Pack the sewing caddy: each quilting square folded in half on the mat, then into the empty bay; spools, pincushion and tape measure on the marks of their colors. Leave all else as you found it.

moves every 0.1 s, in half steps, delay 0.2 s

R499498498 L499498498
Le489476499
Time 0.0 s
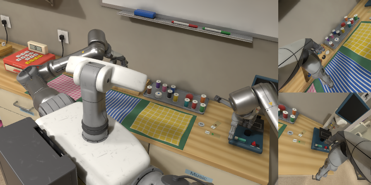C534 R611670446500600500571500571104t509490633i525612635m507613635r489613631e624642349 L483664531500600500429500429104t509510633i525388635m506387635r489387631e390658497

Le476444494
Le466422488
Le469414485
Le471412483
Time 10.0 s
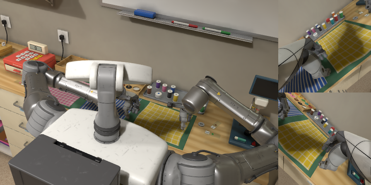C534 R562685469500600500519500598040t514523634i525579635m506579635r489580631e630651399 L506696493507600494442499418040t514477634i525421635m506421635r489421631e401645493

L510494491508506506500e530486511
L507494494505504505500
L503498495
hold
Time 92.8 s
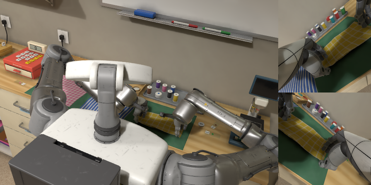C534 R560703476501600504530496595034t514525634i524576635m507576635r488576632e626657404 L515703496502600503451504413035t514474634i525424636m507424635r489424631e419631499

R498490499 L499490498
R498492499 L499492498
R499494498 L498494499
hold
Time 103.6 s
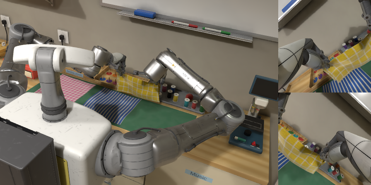C534 R527667527510594532528466590000t518545634i525551635m507552635r488551632e580641430 L482667546516594530454534418000t517460636i525449635m503449635r489449631e373616516

Rt504534482 Lt506457479 B499572501
Rt504534482 Lt506457479 B499573501
Rt504534482 Lt506457479 B500573501
Rt504534482 Lt506457479 B500572501
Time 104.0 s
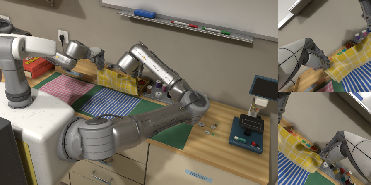C534 R495667541510594532528466590000t518545634i525551635m507552635r488551632e552641443 L449667560516594530454534418000t517460636i525449635m503449635r489449631e344616528

Rt504534482 Lt506457479 B499571501
Rt504534482 Lt506457479 B499568501
Rt504534482 Lt506457479 B500565501
Rt504534482 Lt506457479 B500562501
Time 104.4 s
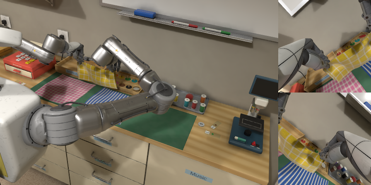C534 R470667552510594532527466590000t518545634i525552635m507552635r488551632e524641455 L424667571516594530455534418000t517460636i525449635m503449635r489449631e316616540

Rt504534482 Lt506457479 B500558501
Rt504534482 Lt506457479 B500552501
Rt504534482 Lt506457479 B499547501
Rt504534482 Lt506457479 B499541501
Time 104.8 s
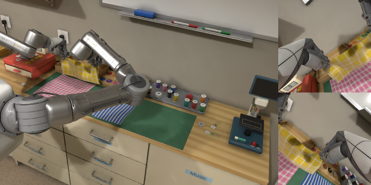C534 R444667563510594532527466590000t518545634i525552635m507552635r488551632e501641466 L398667582516594530455534417000t517460636i525449635m503449635r489449631e292616550

Rt504534482 Lt506457479 B500535500
Rt504534482 Lt506457479 B500528500
Rt504534482 Lt506457479 B500521500
Rt504534482 Lt506457479 B500514500
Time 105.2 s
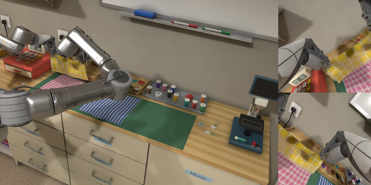C534 R432667568510594532527466590000t518545634i525551635m507552635r488551632e486641471 L386667587516594530455534417000t517460636i525449635m503449635r489449631e278616555

Rt504534482 Lt506457479
Rt504534482 Lt506457479
Rt504534482 Lt506457479
Rt504534482 Lt506457479
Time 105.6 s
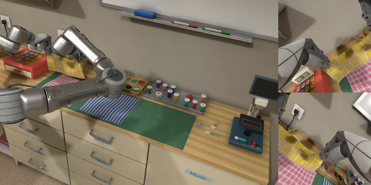C534 R428667569510594532527466590000t518545634i525552635m507552635r488551632e483641473 L383667588516594530455534417000t517460636i525449635m503449635r489449631e274616557

Rt504534482 Lt506457479
Rt504534482 Lt506457479
Rt504534482 Lt506457479
Rt504534482 Lt506457479
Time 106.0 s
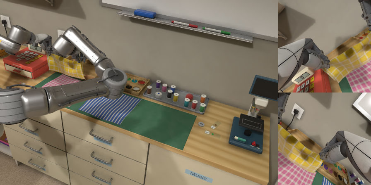C534 R429667569510594532527466590000t518545634i525552635m507552635r488551632e483641473 L383667588516594530455534417000t517460636i525449635m503449635r489449631e274616557

Rt504534482 Lt506457479
Rt504534482 Lt506457479
Rt504534482 Lt506457479
R502498506t504534482 L502498506t506457479
R504498514502500499500t504534482 L504498515502500499500t506457479
R509498527504500499500t504534482 L509498529504500499500t506457479
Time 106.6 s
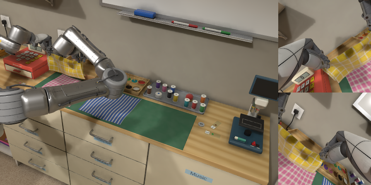C534 R429667569510594532527466590000t518545634i525551635m507552635r488551632e483641473 L383667588516594530455534417000t517460636i525449635m503449635r489449631e275616557

R512498538506502498500t504534482 L514498538503502497500t506457479
R516500545506502498500t504534482 L516498547505502497500t506457479
R516500547506500498500t504534482 L515498552507502496500t506457479e518514506
R517498549508500498500t504534482 L518498553507500496500t506457479e518510506
